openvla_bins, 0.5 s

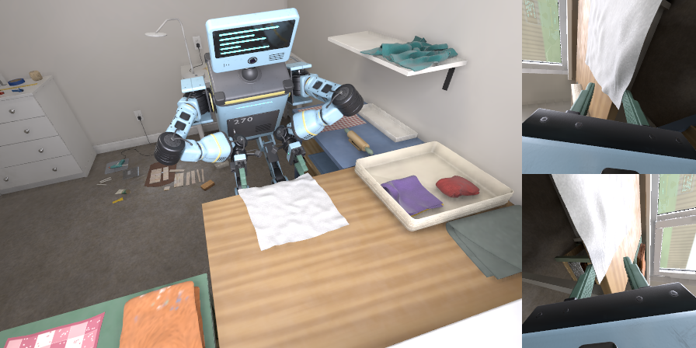R -69 49 1072, 17 87 -46, 2 -47 -88, 51. L 180 -9 1111, 34 84 -43, -2 46 89, 51. Base. Camera 1488, -8 -77 -63

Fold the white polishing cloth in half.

128 128 128 128 128 128 0 128 128 128 128 128 128 25 128 128 128
